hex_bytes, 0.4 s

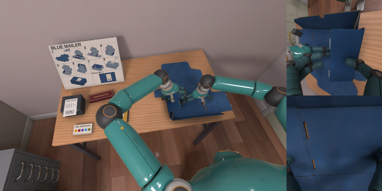R 295 883 482, -2 100 4, -99 -1 -12, 126, tips 0 -102 125, 12 103 128, -12 103 128. L 153 766 446, 43 90 5, -90 43 -10, 51, tips 0 34 132, 12 -35 134, -12 -34 134. Base. Camera 880, -4 85 52, 100 5 0

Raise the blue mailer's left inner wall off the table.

8008008008008008000008008008008008008008007F9815805A9F7527A58097FE9308008147F5800800800800800800800800800
